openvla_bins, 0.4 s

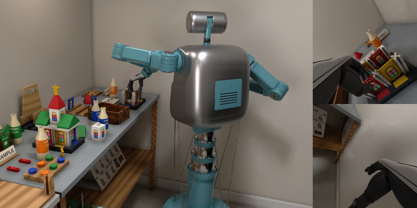R 468 19 2141, 0 97 23, -49 -20 85, 96, tips 15 -12 123, 21 106 124, 4 106 125. L -138 -81 2035, -10 94 32, 97 17 -18, 22, tips 15 -28 124, 21 -65 126, 4 -65 126. Base. Camera 664, 4 -95 -31

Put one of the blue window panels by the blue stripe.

128 128 128 128 128 128 255 128 128 128 128 128 128 128 128 128 98 95 104 128 133 125 59 128 128 128 128 128 128 128 128 128 128 128 128
